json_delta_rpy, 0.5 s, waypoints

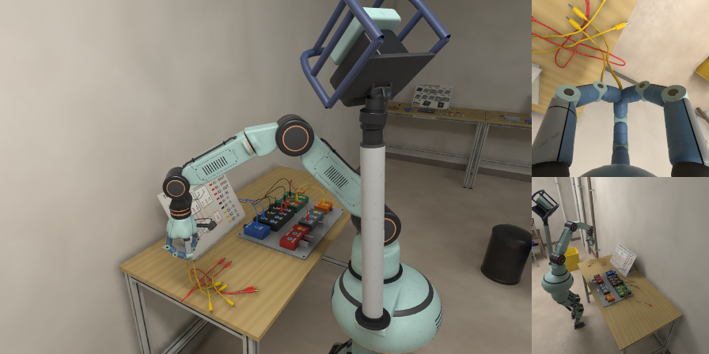R 456 332 1031, 0 0 -100, 1 100 0, 1, tips 0 -7 133, 7 5 133, -7 5 133. Base. Camera -203 926 1661, 48 -78 -39, -85 -53 0

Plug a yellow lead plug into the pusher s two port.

{"arm": {"position": {"x": -9.7, "y": -98.3, "z": 26.9}, "rotation": {"roll": -0.4, "pitch": 0.2, "yaw": 0.0}, "thumb": {"thumb_x": 0.0, "thumb_y": 9.5, "thumb_z": -6.9}, "index": {"index_x": -11.0, "index_y": -7.7, "index_z": -9.5}, "middle": {"middle_x": 11.9, "middle_y": -7.4, "middle_z": -9.6}}}
